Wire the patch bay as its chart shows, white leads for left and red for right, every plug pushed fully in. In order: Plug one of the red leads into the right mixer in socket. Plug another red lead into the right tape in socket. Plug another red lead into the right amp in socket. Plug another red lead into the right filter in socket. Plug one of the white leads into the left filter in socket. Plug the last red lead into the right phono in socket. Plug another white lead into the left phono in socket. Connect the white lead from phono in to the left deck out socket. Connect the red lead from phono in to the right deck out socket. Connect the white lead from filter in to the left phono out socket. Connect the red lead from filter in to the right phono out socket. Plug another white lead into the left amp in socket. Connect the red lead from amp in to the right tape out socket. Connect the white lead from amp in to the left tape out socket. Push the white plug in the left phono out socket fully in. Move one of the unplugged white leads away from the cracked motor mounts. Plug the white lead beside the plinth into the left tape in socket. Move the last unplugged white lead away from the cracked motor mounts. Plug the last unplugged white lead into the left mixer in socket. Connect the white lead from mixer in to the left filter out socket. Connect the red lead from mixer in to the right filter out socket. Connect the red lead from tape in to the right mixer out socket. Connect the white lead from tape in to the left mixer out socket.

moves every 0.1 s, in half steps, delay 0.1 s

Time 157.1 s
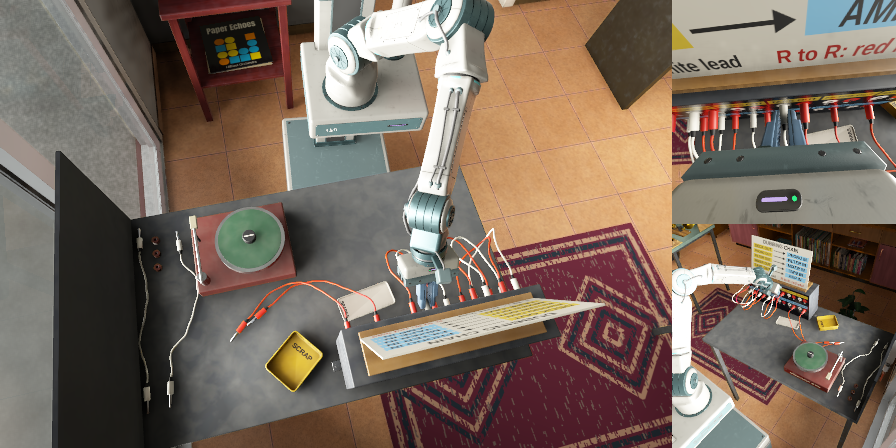C568 R557721293512583445403500477010e563642406

R501500502498498499509
hold
hold
R499496502
R497482511e504492515
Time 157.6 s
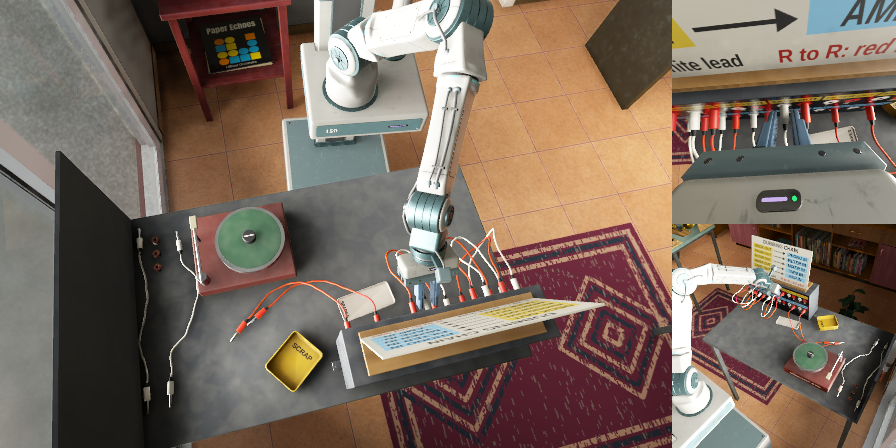C568 R557721293513582444403500476019e562640407

R502468522
R530466531
R560476534
R582490532
R591498525
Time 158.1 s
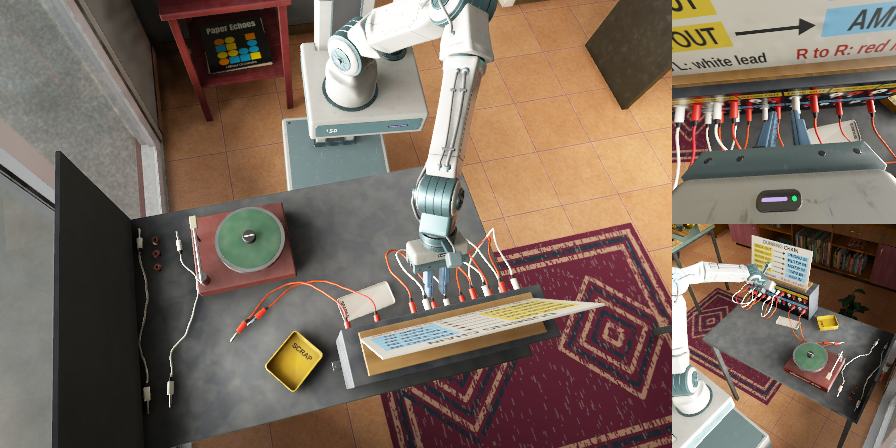C568 R563715299514582444403500477019e565637414

R593500525e551516533
R593498527
R594494531
R590492530
R586492529
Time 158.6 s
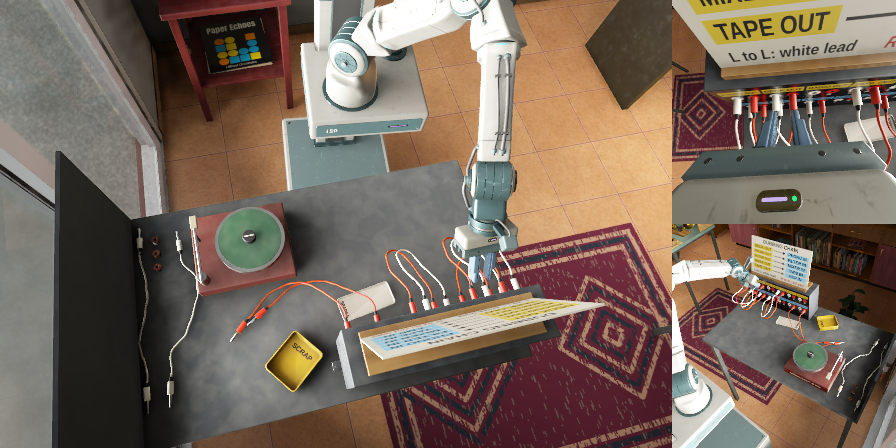C568 R590714307513582444403500477019e579641425

R576496524
R555508511e535524513
R533518499e527524498
R515514495e511514495
Re501504498
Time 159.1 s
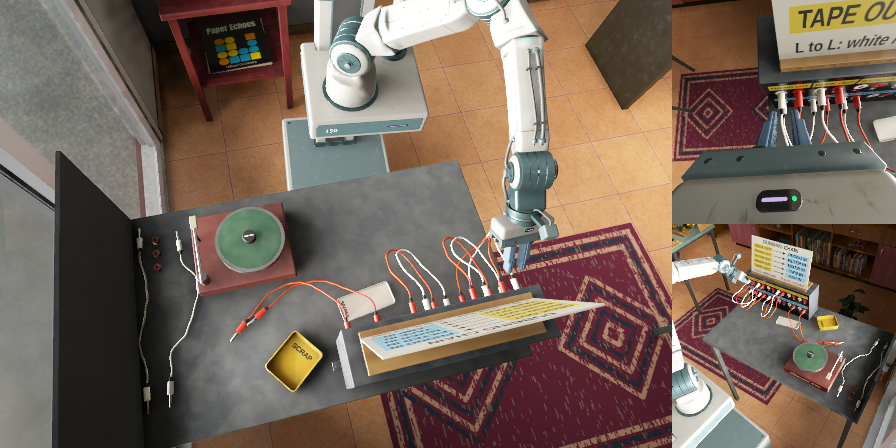C568 R605715311513582444403500477019e586645428

hold
hold
hold
R499510498
R499522496500502500500
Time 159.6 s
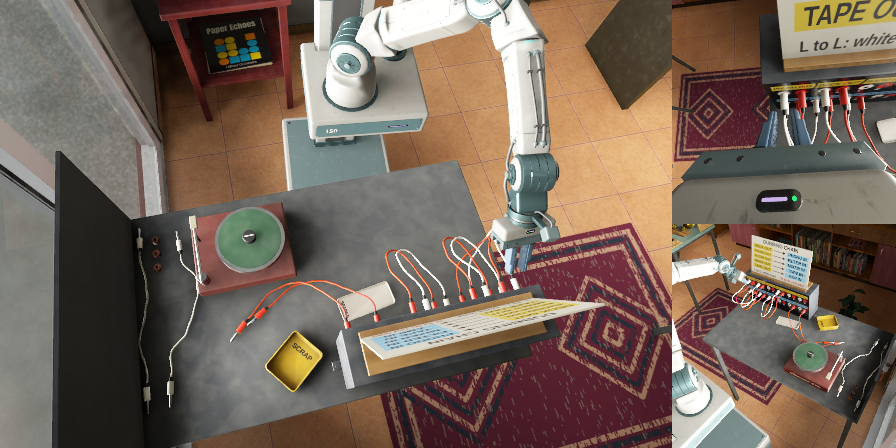C568 R606715311514582444403500476019e586646428

R498526494
R499522496
R499512498
hold
hold
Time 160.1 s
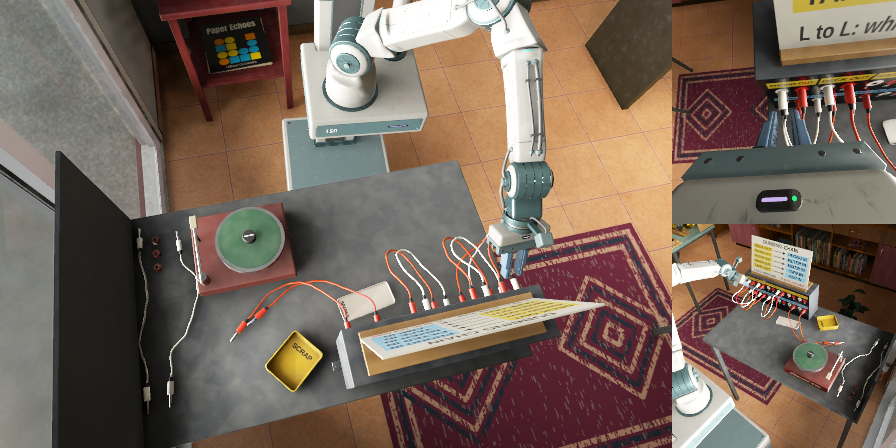C568 R606721310513582444403500477019e587648426

R500500500500500500481
hold
hold
hold
R499500498
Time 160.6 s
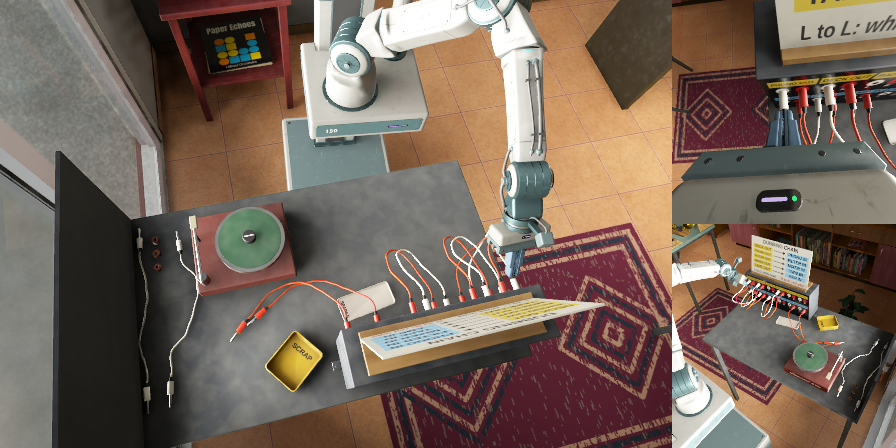C568 R606721310513582444403500477002e587648426

R502500491
R502500487
R505500480
R505502476
R506502469
R508502464
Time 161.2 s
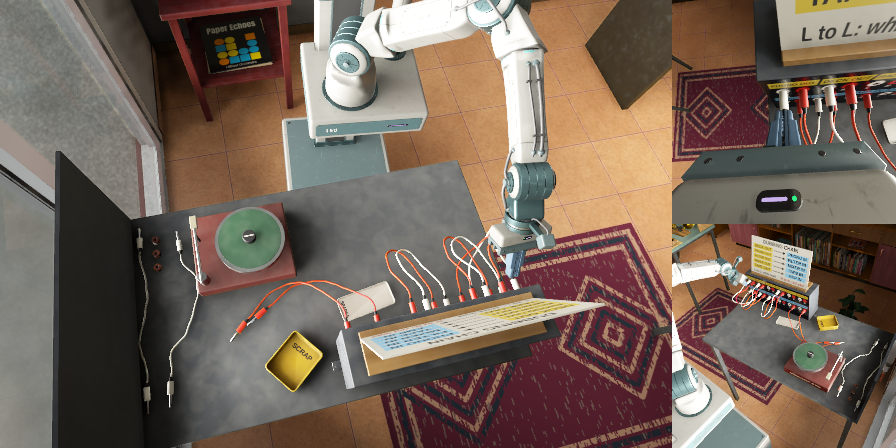C568 R606721310513583446403500477002e587649425

R506502465
R506502465
R506502465
hold
R505502467
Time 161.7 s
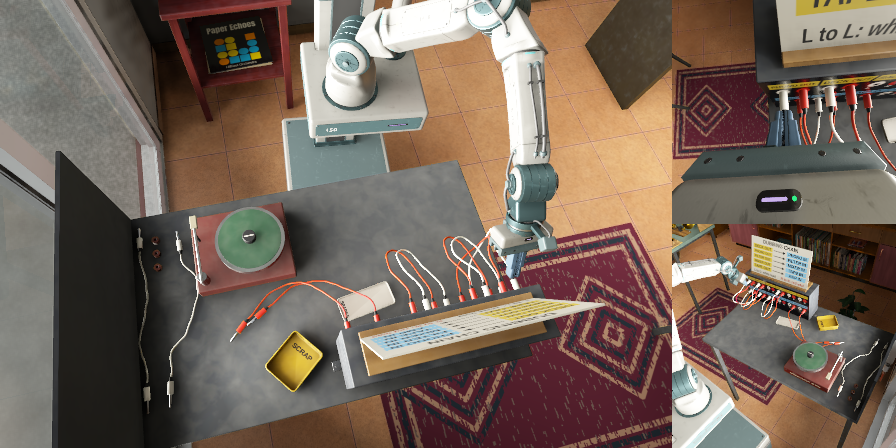C568 R606720309512584447403500477002e587650424

R503500482
R501500498491500498517
R500500500
R498502499
hold
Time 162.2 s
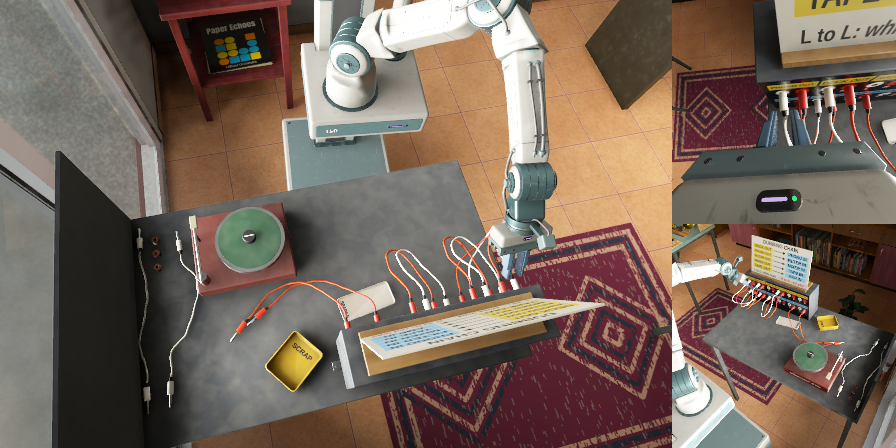C568 R606720309512583445403500478019e587648425

R504496505498498499500
R501480516
R493464527
R478452540
R462456547
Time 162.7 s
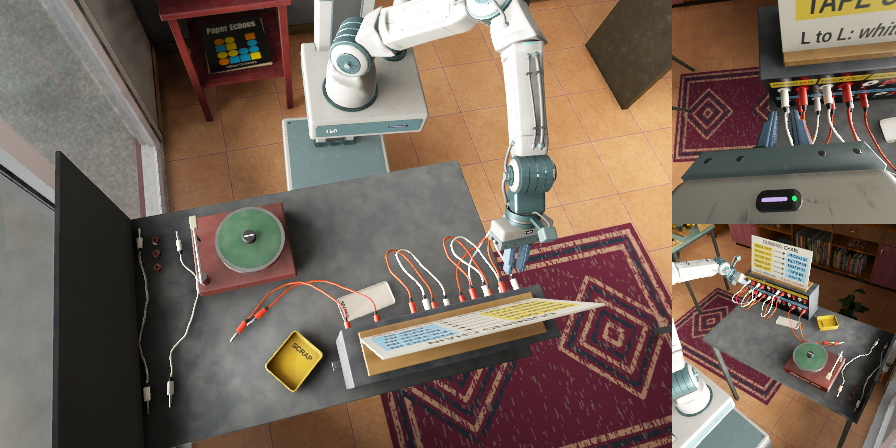C568 R606716312513582444403500477019e585645429

R436466550e460450547
R413480553
R403490553
R401490554
R404490555
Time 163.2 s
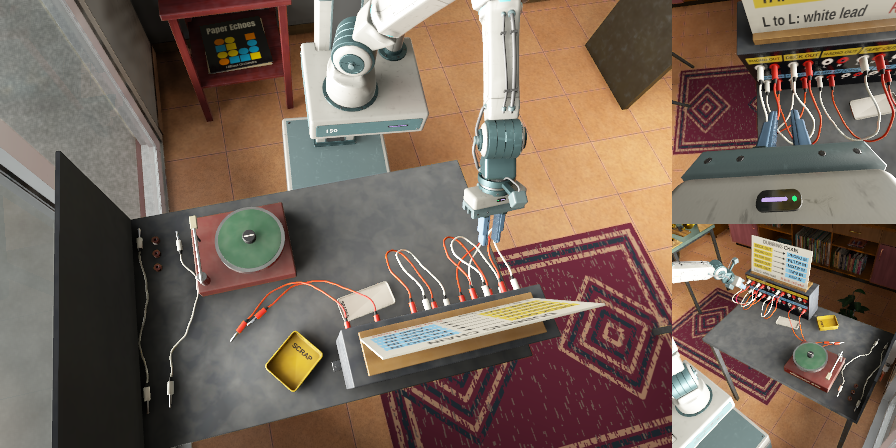C568 R588709326514582444403500477019e572631441

R404492555e423458541
R403494551
R401494546
R398496542e415474531
R395502539501500502497e441484532
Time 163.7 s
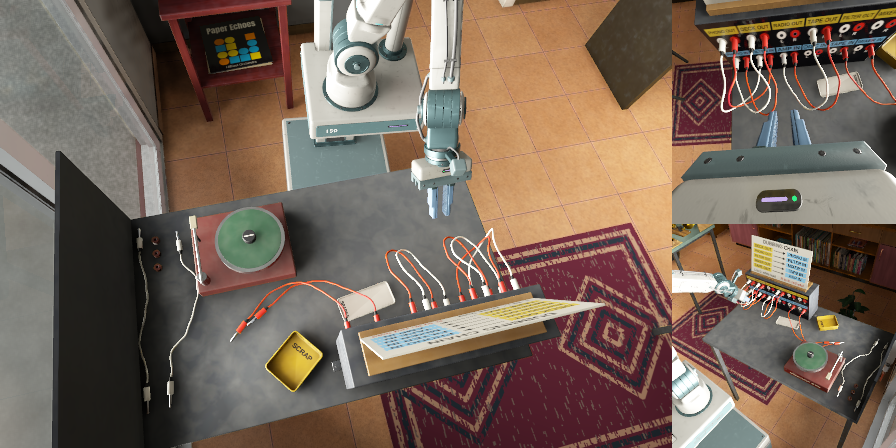C568 R562707340514582444403501477019e548619451

R396506535e460490528
R394504529
R391506526500502500500
R390508524
R389512520e490498493
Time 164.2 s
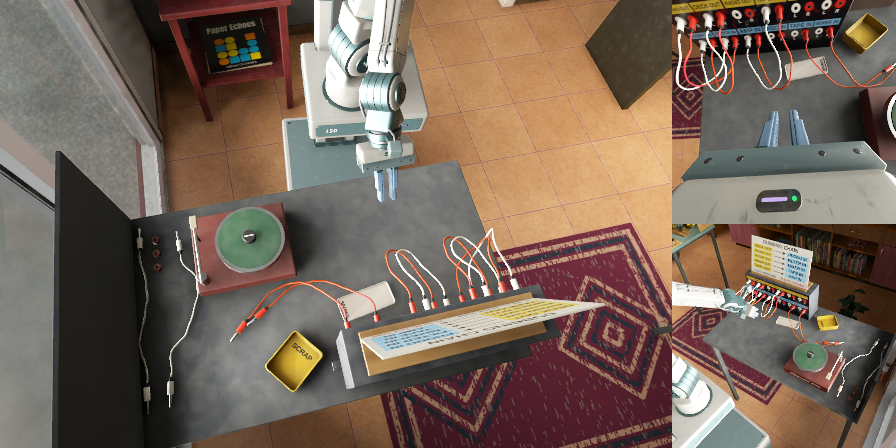C568 R531709350514582444403501477016e535616457

R390514516e487500479
R391516511e473498472
R390516509e454498470
R390516507e432498474
R390518507
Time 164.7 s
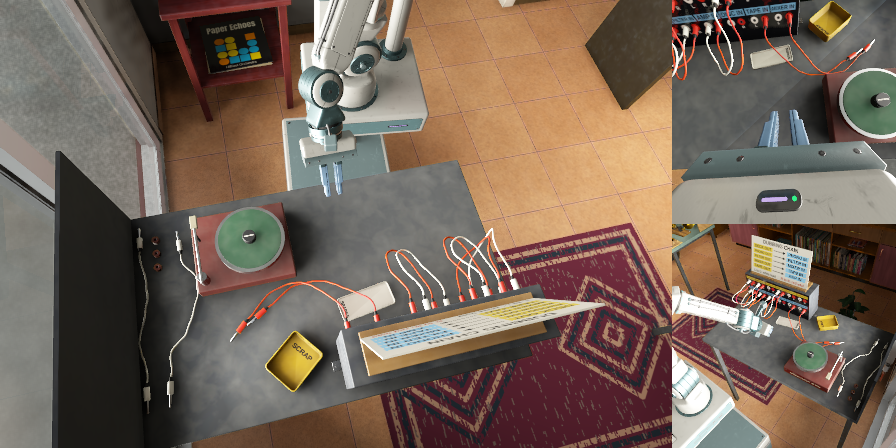C568 R502713354514582444403501477016e525615451

R390518507
R390516507
R392516507e394516508
R392518507
R390518507498500501500
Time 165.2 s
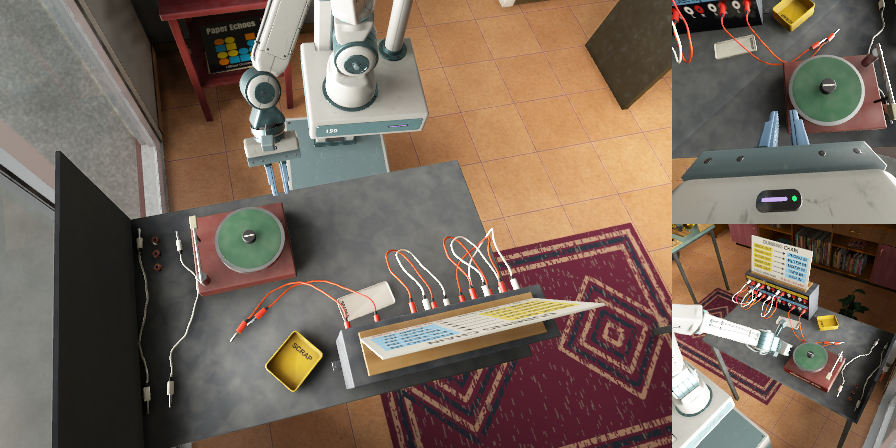C568 R475717356514582445403500477016e503618450

R392518507e406532513
R392516507e410536514
R392518507e413542515
R393518504e418544512
R396520501e419550509
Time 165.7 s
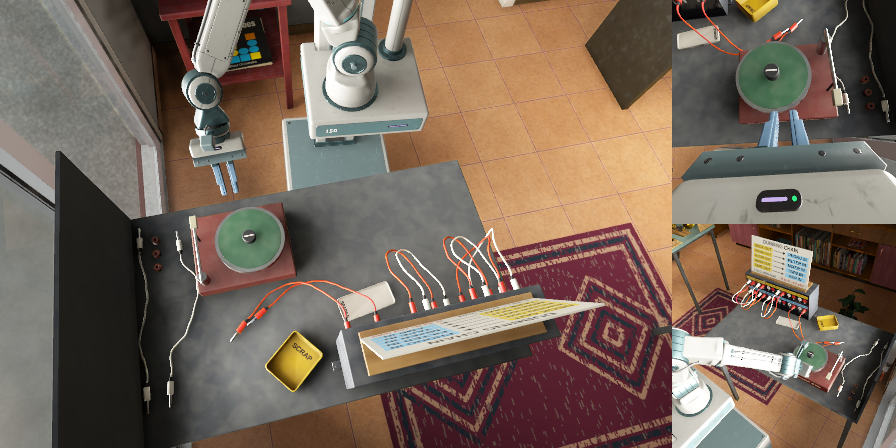C568 R446722358514582444403500477016e477627454

R402524493e420556505
R408528485e426560497
R421532473e435560486
R433534463e439562478
R443536456e444562473
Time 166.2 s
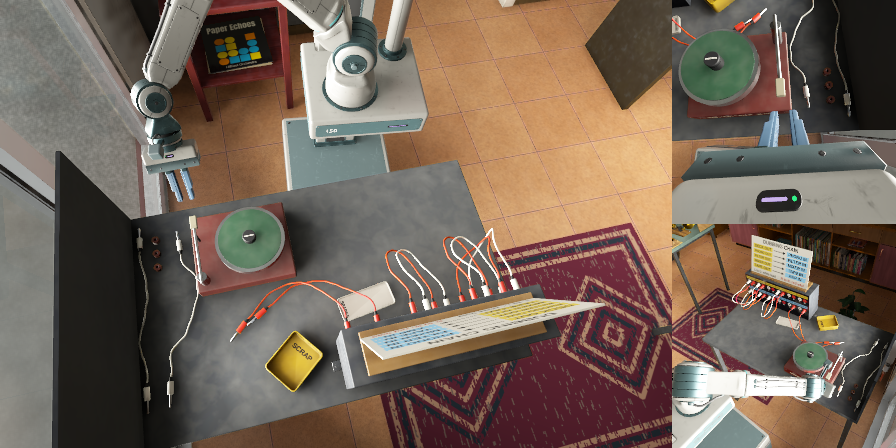C568 R421729356514582444403501476016e457642454

R451538454e450562471
R462534457e462554471
R470526467e472544477
R482514482e484524488
hold
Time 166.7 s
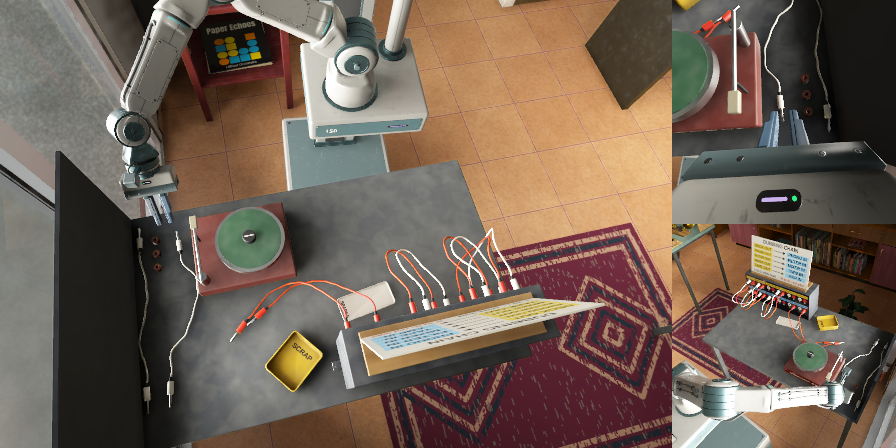C568 R409739345514582445403500476016e444658446

hold
hold
R500500500
hold
hold
R505508494493500498508
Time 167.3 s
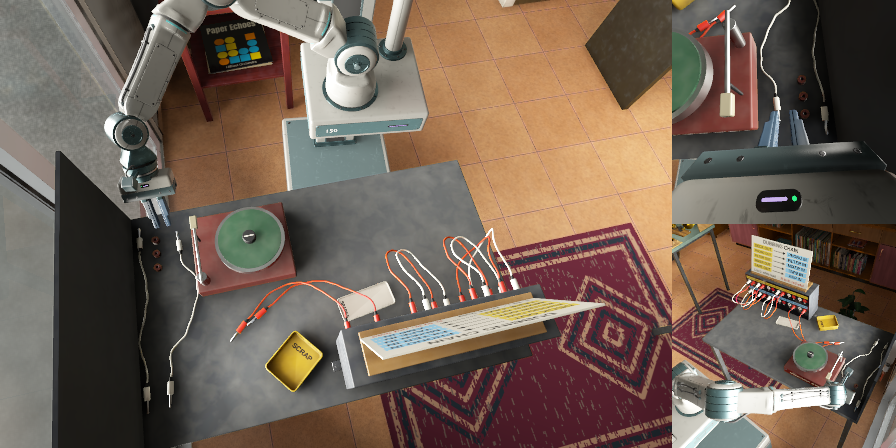C568 R408739344513582444403500477016e444658446

R509516487486498496500
R513526481477494494500
R519532478471492494500
R519536478471492492500
R518536476472492491500
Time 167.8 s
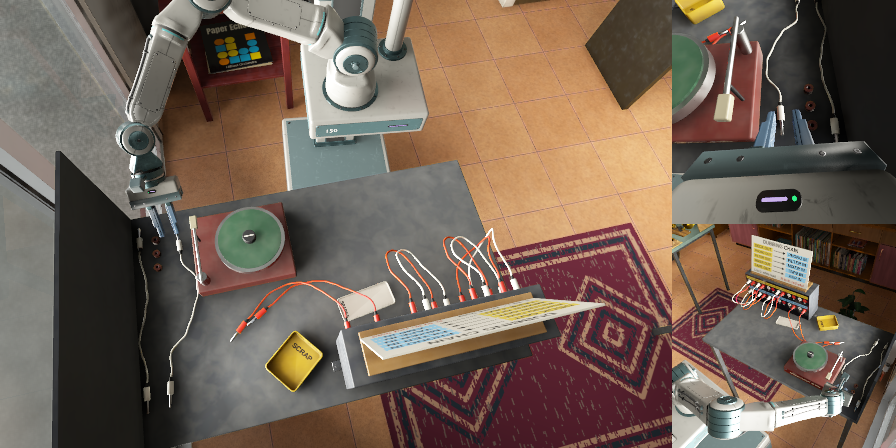C568 R411746340520570432404500472024e438668451

R514536477482496495500
R508534483491498498500
R505528490
R501520498
R500510500
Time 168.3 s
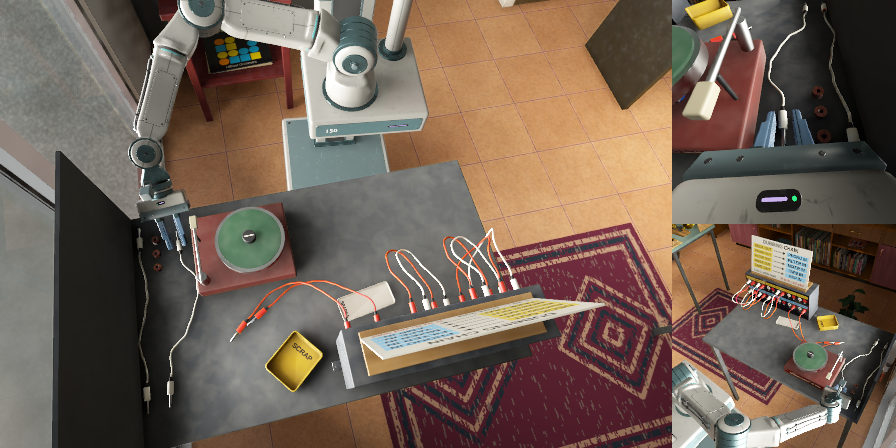C568 R414755335524561425405500469023e431684454

hold
hold
R500504500502500499477
hold
hold
hold
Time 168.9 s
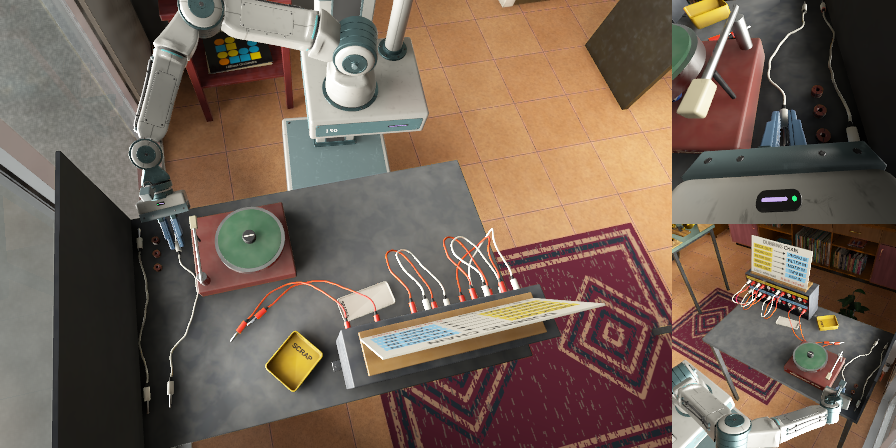C568 R413755335524561425405499470011e431684454

hold
hold
R502480501
R502452501
R502424501498502499500
R503412503496504499500e521444515
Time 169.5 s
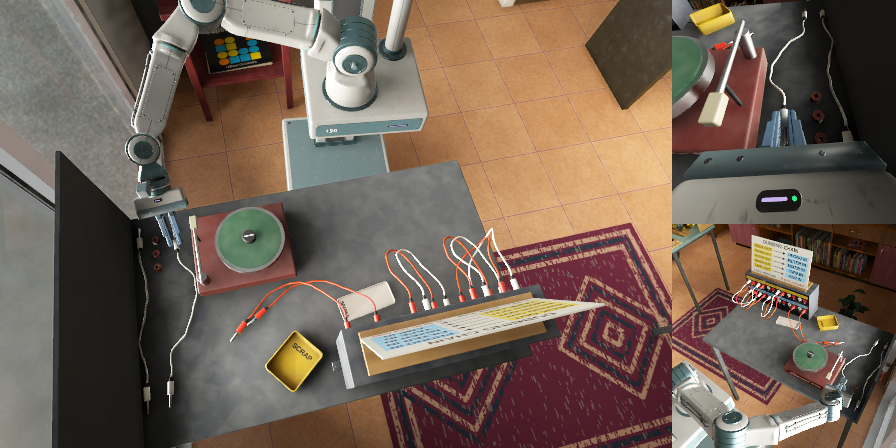C568 R414748335524562425405500469010e432681454

R500400506493508498500
R500388506488512495500
R500384508484516494500
R501384510482516497500
R503384512482516497500
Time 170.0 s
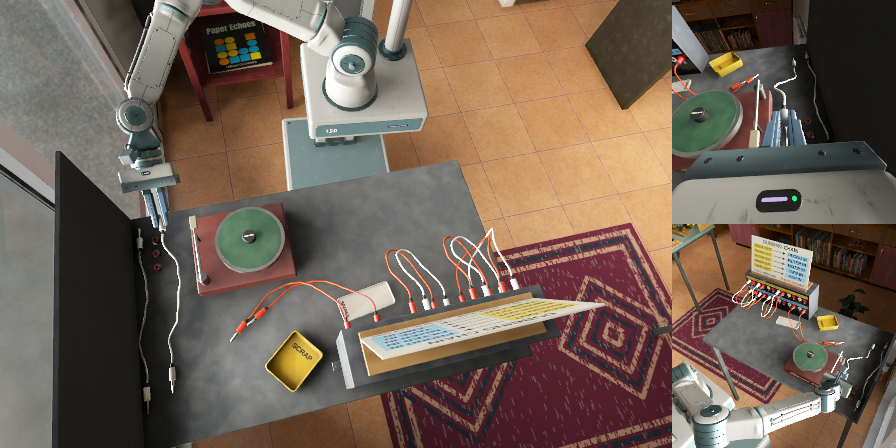C568 R414720337517553417402500480010e438667462

R501384512482516497500
R500382513480518497500
R500382515480520497500
R498384521481524499500
R498386528484528501500
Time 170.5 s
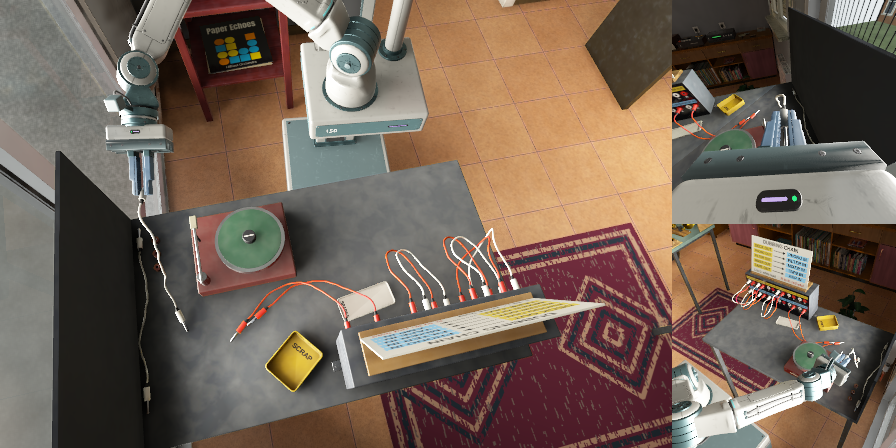C568 R414685341500537407400500500010e449652476

R500390535484530501500
R499394540484532501500
R496398545484536503500
R498400549487536504500
R504408549487536506500
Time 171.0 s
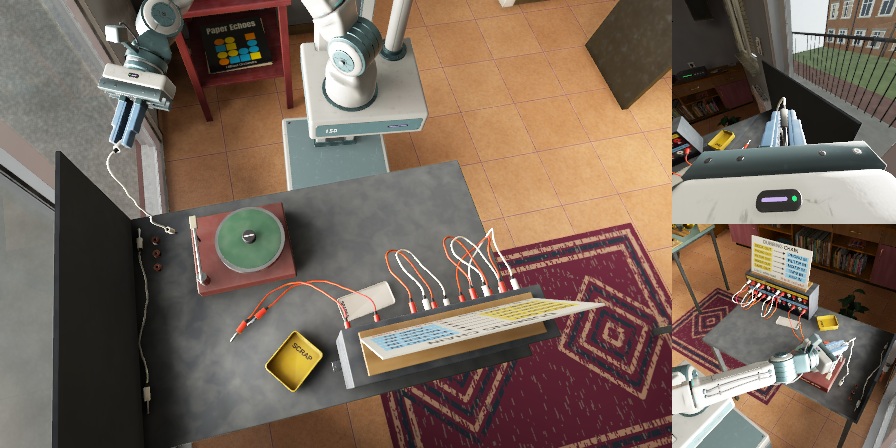C568 R413657353470523407405500530010e470636485

R511416545489536505500
R525436534492534502500
R535456527496530501500
R538470522499526502500
R534482515500520500500e591472475
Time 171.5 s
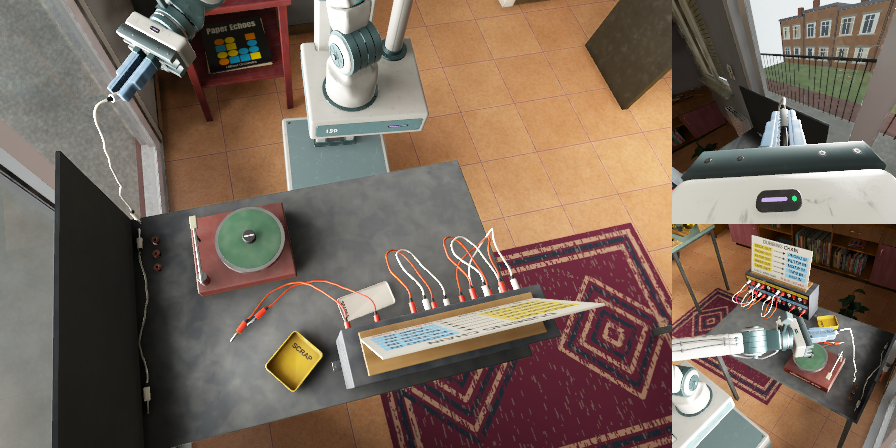C568 R419642362446517418417500555011e495623484

R529494508502514499500
R526498505502510499500
R529496506502510499500
R531498506501512498500
R529498506501512498500e560494478
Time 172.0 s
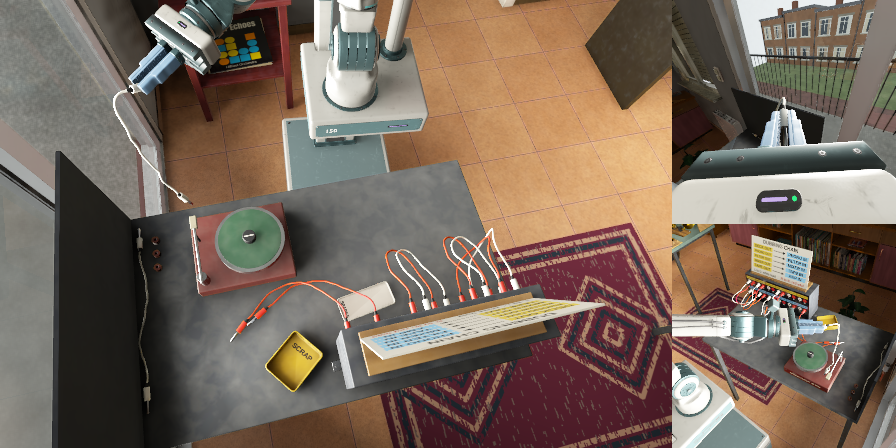C568 R427640364436518425424500565011e516617478

R530498504502512499500e555496482
R535500504502510499500e558498483
R538502503501512498500e556502486
R538502503501512498500e543504496
R538502503503512497500e525504507
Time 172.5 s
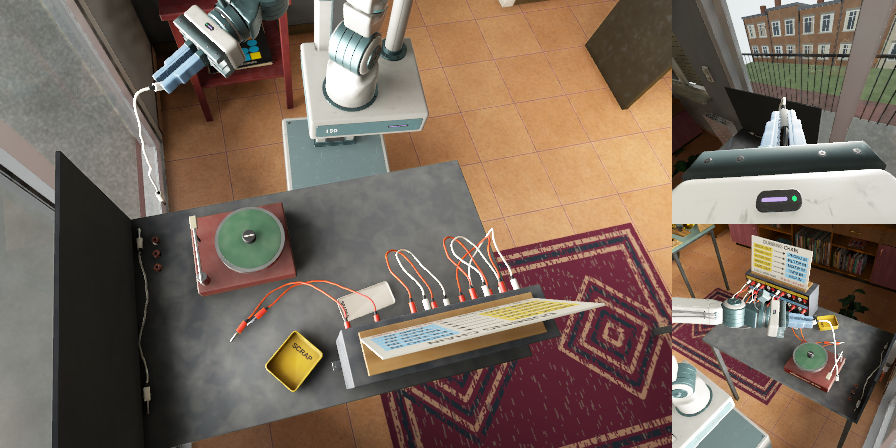C568 R436640365428521433432500573011e532617472

R539502505503512497500
R559504508503518495500
R586504510505528494500
R608506512504534493500
R613508515504534493500
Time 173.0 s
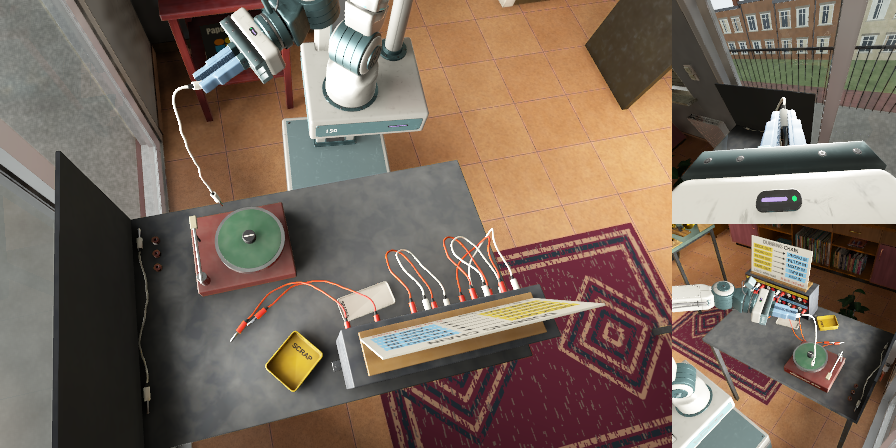C568 R453641367418526448446500584010e537618477

R611512515505534490500e508500491
R610516512505532490500
R606530506504530491500
R601544502503526489500
R595560497503520489500
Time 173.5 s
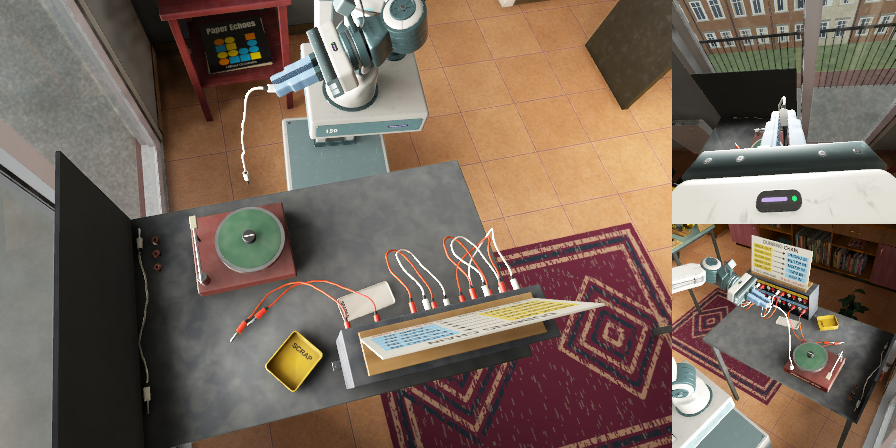C568 R482646370410534474472500596011e538618474

R587574491503514489500
R578584490500510487500
R574588489500506487500
R574588491502504487500
R576588496503504489500
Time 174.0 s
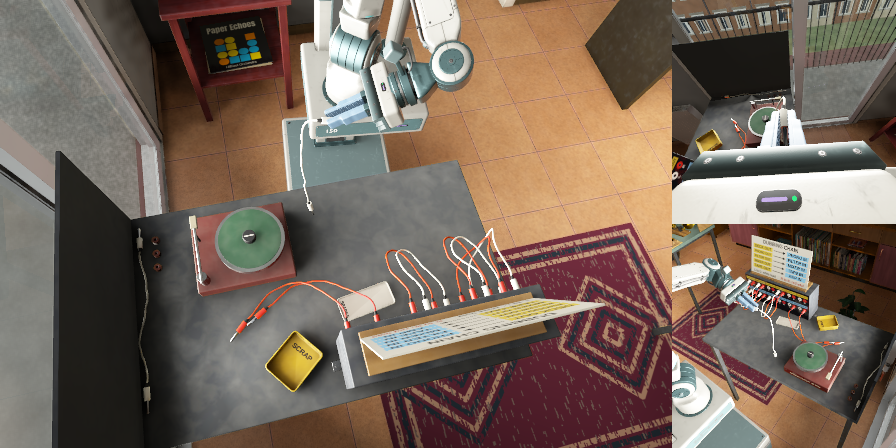C568 R505667368412544484482500598011e530616459

R576588503501502489500
R576588509501500489500
R576586511501500489500
R576586511503500489500e486520410
R577586513504500491500e493526404
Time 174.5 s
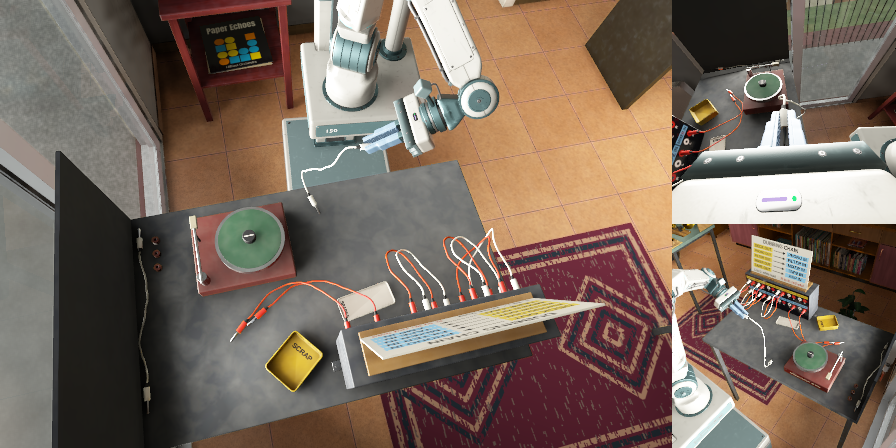C568 R525691369416553486483500599010e525617439

R575586513502500491500e503532405
R577586513501500489500e515538408
R577586513503500489500
R577584513503500489500
R579586512501498489500
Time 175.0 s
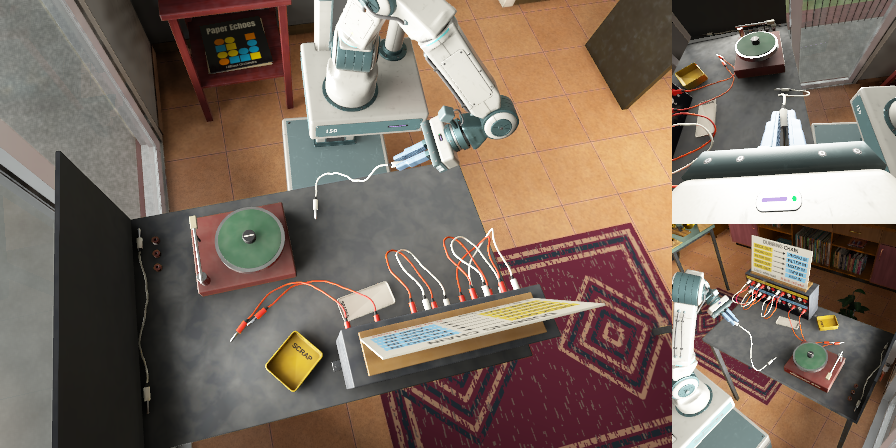C568 R546714372421560487483500599010e527626414

R577586513501498489500
R577584513502500491500
R577584513502500491500
R579586512501500489500e555566444
R570578511501500489500
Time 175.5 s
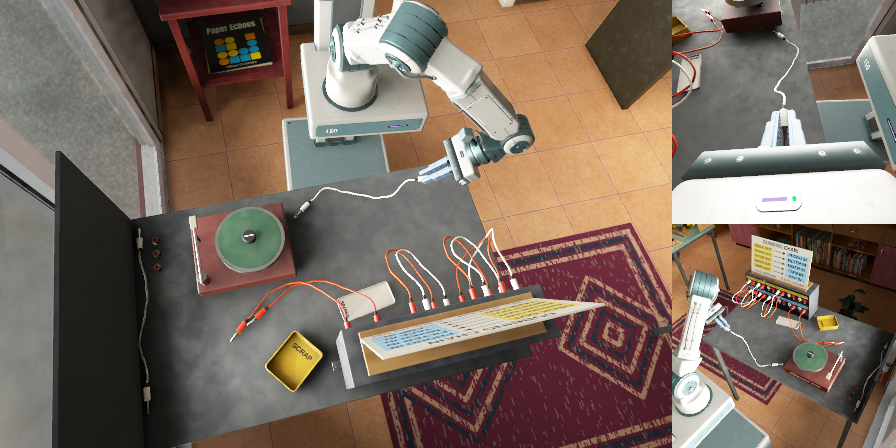C568 R567737376426566487482500598010e541641395

R559568510502500491500
R546552507502498493500
R535538504
R520522503
R509510502499500498500
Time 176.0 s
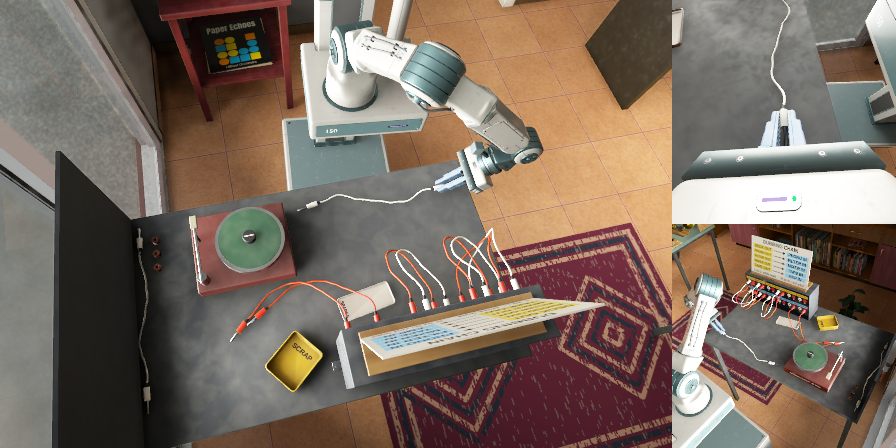C568 R580752378430570487482500598010e552655387

hold
hold
R500502500
R500504500500500500510
hold
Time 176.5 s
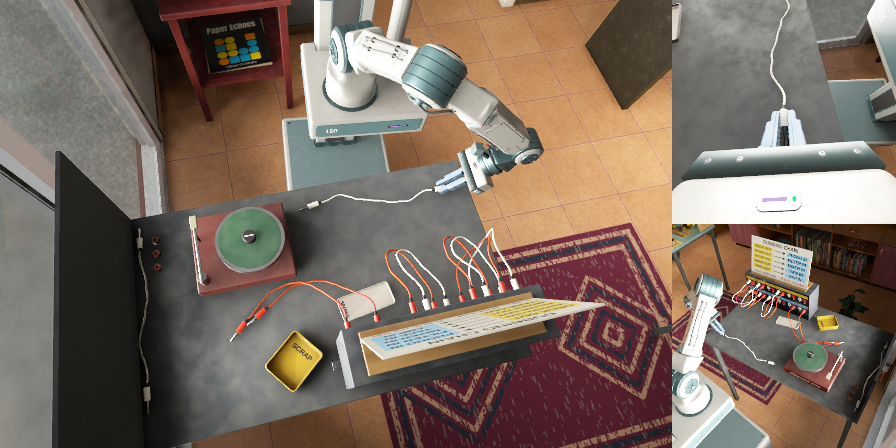C568 R581752378431571487482500598010e553656387

hold
hold
hold
hold
R496480499
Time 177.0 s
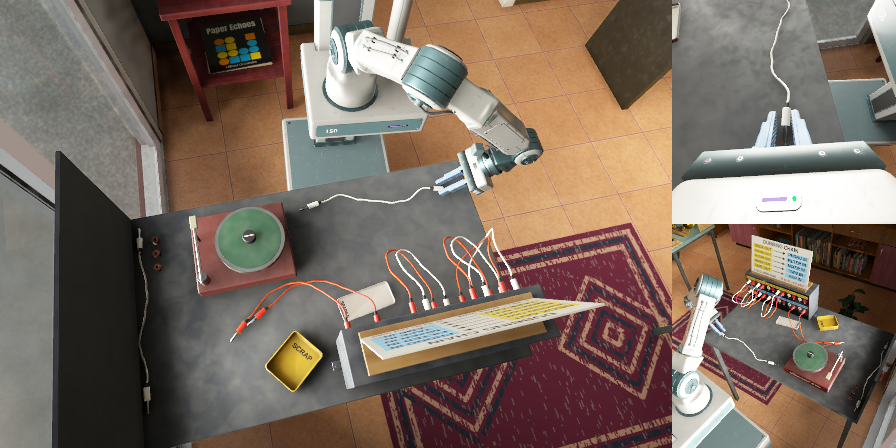C568 R581753378431571487482500598020e553656386

R487460498
R461452495501496496500
R435460490502492493503
R412472484502490491500e412444526
R403484483503490489500
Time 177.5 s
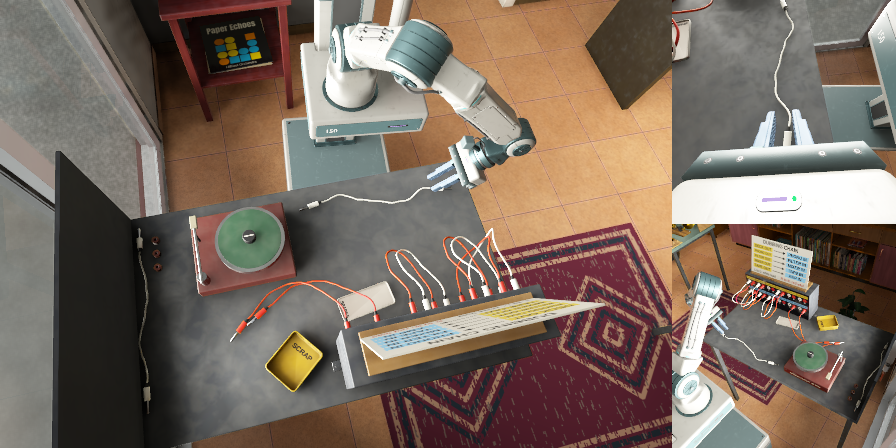C568 R571743376434573485478500598023e544646391

R399490482503488489500
R399490484503488489500
R403492483504490491500
R404494484502492493500e432464553
R406498484503494495500e440472551
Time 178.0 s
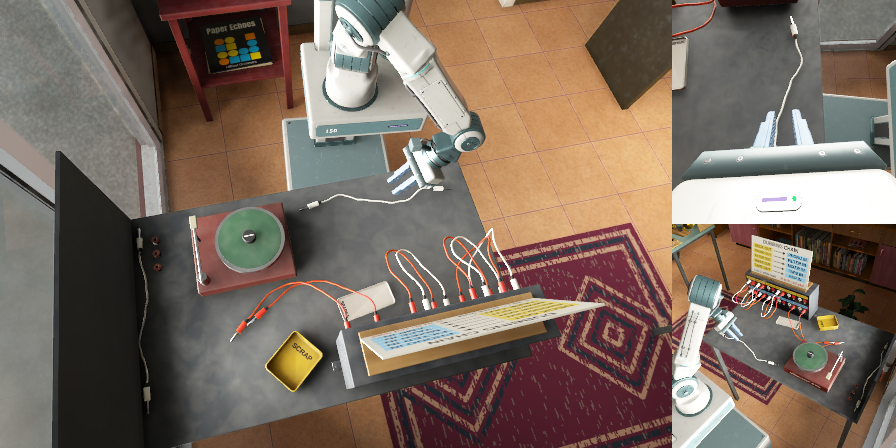C568 R542741371444580481468500595023e517631406

R408498483501496496500e450476550
R410502485501496498500e459480545
R411504487e463484538
R412504484e468488532
R412504484e471490527
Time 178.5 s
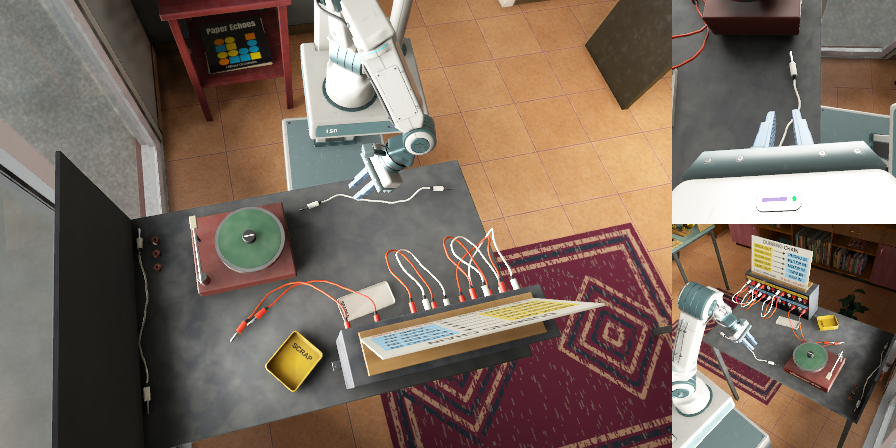C568 R520741368446582480465500594023e508627415

R413506486e472494525
R415508487e471496521
R430506487e475498516
R447502490e482498511
R472500496
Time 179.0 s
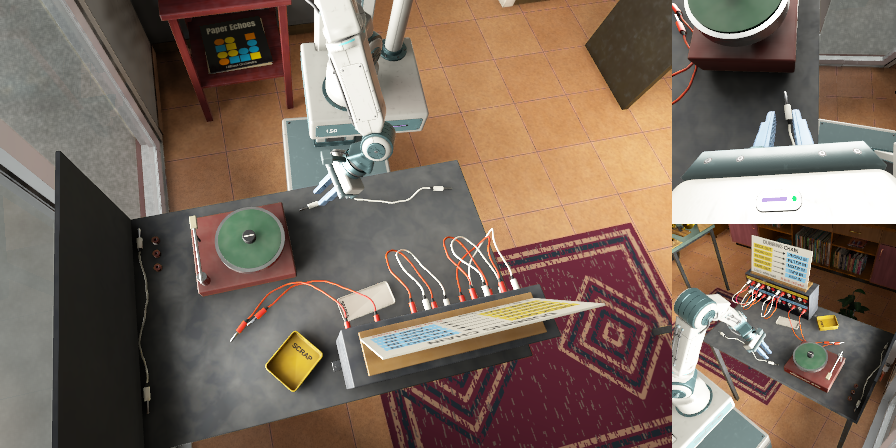C568 R498743364446582480465500594023e500626421

R491500498
hold
hold
R500500500499500498500
hold
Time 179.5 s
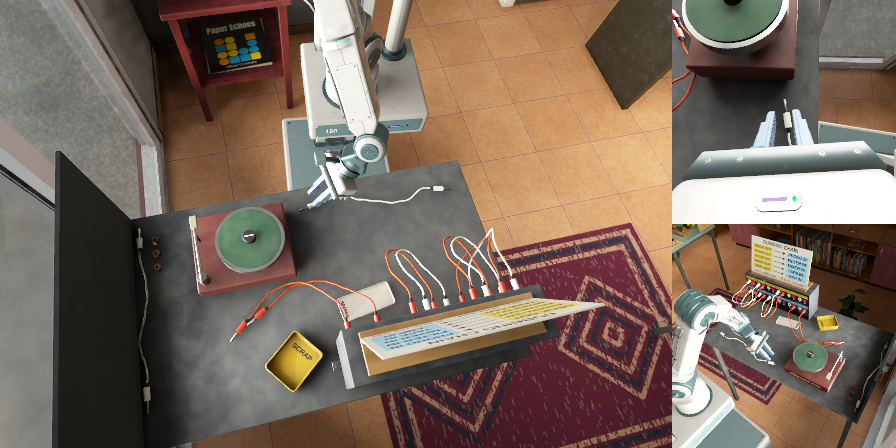C568 R496743364446582480465500594023e499626422

hold
hold
R504514505500494500500
R507528508500490500500
R506538507500490500500
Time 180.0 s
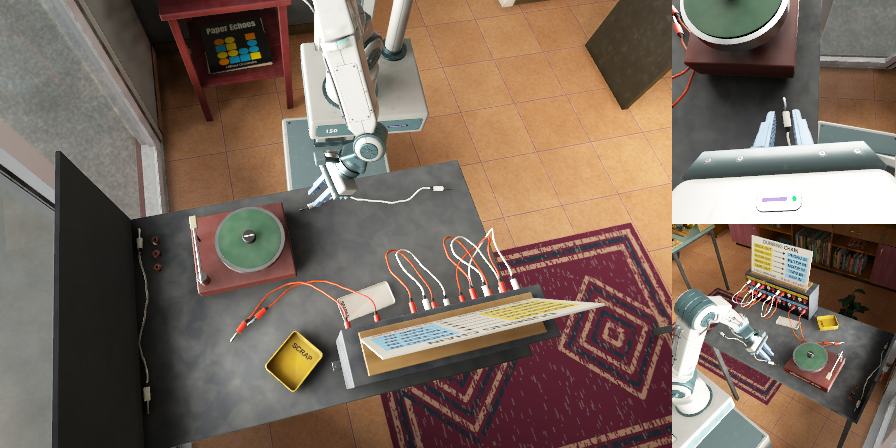C568 R496745365447582479463500593023e499626422

R504540505500492500500
R501534502
R501524502
R500516500
R500510500
